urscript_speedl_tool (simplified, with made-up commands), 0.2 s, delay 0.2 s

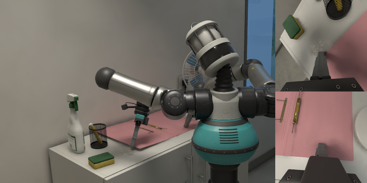R 217 650 1770, -28 91 31, 74 0 67, 0. L -57 636 1520, -31 90 -29, 0 30 95, 0. Camera 665, -1 25 97, 100 5 0

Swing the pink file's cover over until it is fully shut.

right: speedl(in_tool([0.000, 0.000, 0.000, 0.00, 0.00, 0.00]), a=5)
right: rq_move(255)
left: speedl(in_tool([0.022, -0.025, -0.142, 0.00, 0.00, 0.00]), a=5)
left: rq_move(255)
